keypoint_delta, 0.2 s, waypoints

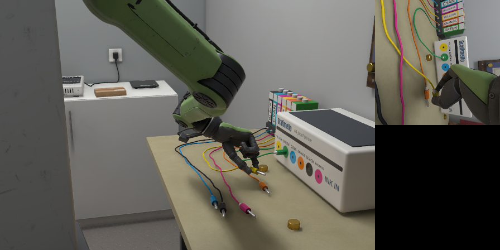R 166 406 988, 44 71 -54, 80 -4 60, 3, tips 15 34 124, 16 61 125, 7 44 66, -10 41 58. Base. Camera 461, 0 28 96, 100 1 0

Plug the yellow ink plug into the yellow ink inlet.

R498479517527497519516497518t501506498i501494498m500500499r500500500 B500500500
